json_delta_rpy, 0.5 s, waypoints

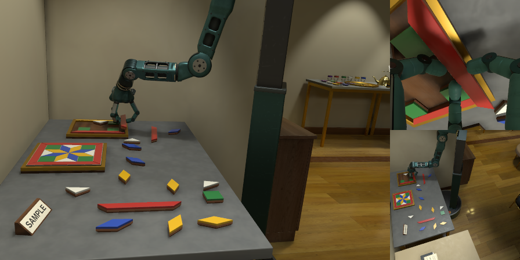R 471 38 33, 0 0 -100, -82 58 0, 27, tips 0 -21 135, 22 13 136, -17 10 135. Base. Camera -149 1350 419, 22 -94 -27, -97 -24 7

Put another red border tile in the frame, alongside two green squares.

{"arm": {"position": {"x": 1.5, "y": 0.9, "z": -8.5}, "grip": 0.09, "thumb": {"thumb_x": 0.0, "thumb_y": 2.6, "thumb_z": -1.8}, "index": {"index_x": -9.3, "index_y": -5.2, "index_z": -5.1}, "middle": {"middle_x": 4.6, "middle_y": -3.0, "middle_z": -3.1}}, "base": {"forward": 0.2, "left": 0.0, "turn_left": 0.0}}
